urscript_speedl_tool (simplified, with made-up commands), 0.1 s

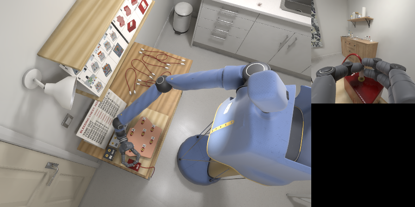R -167 1502 134, 40 15 -90, -91 -1 -41, 0, tips 0 -12 159, 15 6 160, -15 12 161. Base. Camera 2438, 0 93 38, 100 0 0

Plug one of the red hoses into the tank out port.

speedl(in_tool([0.000, 0.000, 0.000, 0.00, 0.00, 0.00]), a=5)
rq_move(255)
set_thumb([0.000, 0.000, 0.000])
set_index([0.000, 0.000, 0.000])
set_middle([0.000, 0.000, 0.000])
set_base([0.000, 0.000, 0.00])
